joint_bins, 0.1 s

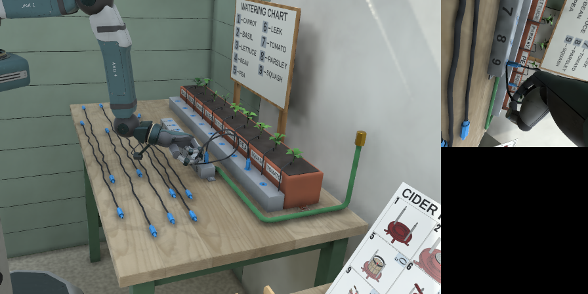R joints 66 71 103 -68 -66, 295 -583 899, -21 -87 -44, 94 -31 16, 0, tips 18 38 106, 19 52 108, 7 44 64. Torso joints 771. Base. Camera -662 -1162 1427, 81 43 -39, 49 -87 6

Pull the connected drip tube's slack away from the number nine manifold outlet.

131 129 122 133 128 0 128 128 128 128 128 128 128 128 128 128 128 128 128
